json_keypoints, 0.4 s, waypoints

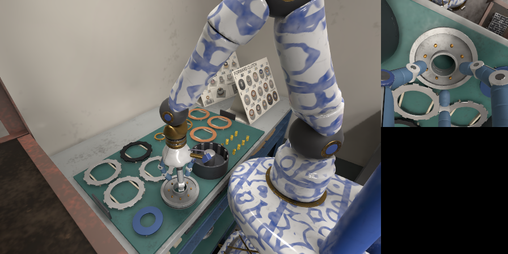R 353 184 81, 0 -1 -100, 12 99 0, 53, tips 0 -38 147, 28 16 146, -28 16 146. Base. Camera 40 482 562, 55 -63 -54, -76 -65 -1
{"arm": {"points": [353.3, 184.4, 200.6, 349.2, 147.6, 80.7, 357.7, 219.9, 80.4], "thumb": [0.0, -37.6, 146.6], "index": [28.4, 16.4, 146.5], "middle": [-28.4, 16.4, 146.4]}, "base": [0.0, 0.0, 0.000]}

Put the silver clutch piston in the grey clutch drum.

{"arm": {"points": [353.0, 185.3, 199.3, 349.2, 149.4, 79.3, 357.7, 221.3, 79.4], "thumb": [0.0, -34.6, 146.5], "index": [29.4, 17.4, 146.4], "middle": [-29.4, 17.4, 146.4]}, "base": [-0.1, 0.0, 0.000]}
